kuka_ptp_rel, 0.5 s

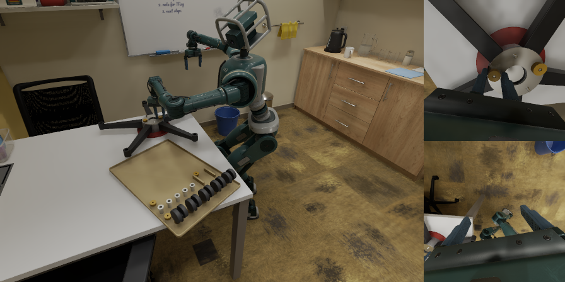R joints 112 80 -88 110 -79 110 -104, 368 -401 232, 1 0 -100, -70 -72 -1, 110. L joints 82 27 -81 89 83 -95 156, 496 104 85, 0 0 -100, 100 9 0, 30. Torso joints 251. Base. Camera 84 1297 733, 8 -83 -56, -100 -9 -1

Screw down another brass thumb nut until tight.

R: PTP_REL {A1 -0.14, A2 0.04, A3 -0.09, A4 0.05, A5 -0.10, A6 -0.19, A7 -0.03}
L: PTP_REL {A1 1.48, A2 0.17, A3 -2.37, A4 -0.05, A5 1.20, A6 1.62, A7 -63.69}
L: GRIP(6.8)
SET_torso({t1 1.2})
